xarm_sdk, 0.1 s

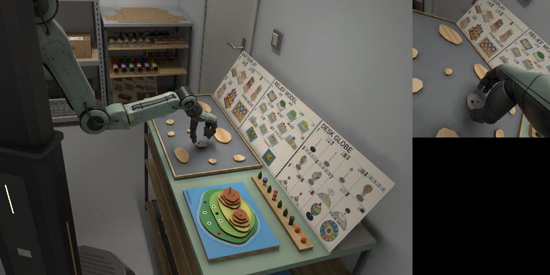R 466 -429 65, 0 0 -100, 82 -57 0, 57, tips 20 18 149, 31 94 150, 8 94 150, -13 49 79. Base. Camera -837 -657 904, 83 13 -54, 21 -97 8
arm.set_servo_cartesian([466.2, -429.4, 65.0, -179.8, -0.2, 55.5])
arm.set_gripper_position(417)
arm.move_thumb(19.5, 18.2, 148.8)
arm.move_index(30.6, 94.1, 150.2)
arm.move_middle(7.7, 93.7, 150.0)
arm.move_ring(-13.3, 48.6, 79.4)
base.move(0.0, 0.0, 0.0)

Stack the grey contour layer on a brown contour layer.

arm.set_servo_cartesian([466.0, -429.0, 48.2, -179.9, -0.2, 55.5])
arm.set_gripper_position(419)
arm.move_thumb(19.4, 18.2, 148.8)
arm.move_index(30.6, 94.7, 150.2)
arm.move_middle(7.7, 93.9, 150.0)
arm.move_ring(-13.3, 48.9, 79.4)
